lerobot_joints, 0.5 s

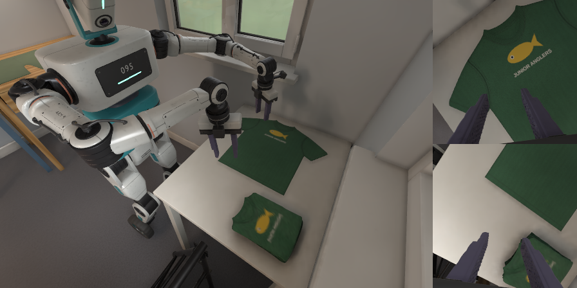R joints 90 8 -85 78 -96 88 -43, 512 34 973, 12 9 -99, 91 39 15, 56. L joints 71 59 -72 87 72 -94 86, 502 415 897, 2 15 -99, 86 -50 -5, 56. Torso joints 377. Base. Camera 737 -383 1507, -38 59 -72, 85 53 -1
{"right_j1.pos": 90.0, "right_j2.pos": 7.7, "right_j3.pos": -84.9, "right_j4.pos": 77.7, "right_j5.pos": -95.7, "right_j6.pos": 87.7, "right_j7.pos": -43.3, "right_grip.pos": 44, "left_j1.pos": 71.5, "left_j2.pos": 58.7, "left_j3.pos": -72.4, "left_j4.pos": 87.3, "left_j5.pos": 72.3, "left_j6.pos": -93.7, "left_j7.pos": 86.4, "left_grip.pos": 44, "t1.pos": 376.7, "forward.pos": 0.0, "left.pos": 0.0, "turn_left.pos": 0.0}

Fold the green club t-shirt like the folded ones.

{"right_j1.pos": 81.6, "right_j2.pos": 0.9, "right_j3.pos": -87.2, "right_j4.pos": 70.1, "right_j5.pos": -99.2, "right_j6.pos": 79.1, "right_j7.pos": -31.2, "right_grip.pos": 35, "left_j1.pos": 67.8, "left_j2.pos": 59.7, "left_j3.pos": -71.9, "left_j4.pos": 78.7, "left_j5.pos": 69.8, "left_j6.pos": -88.7, "left_j7.pos": 91.2, "left_grip.pos": 35, "t1.pos": 376.7, "forward.pos": -0.1, "left.pos": 0.0, "turn_left.pos": 0.0}
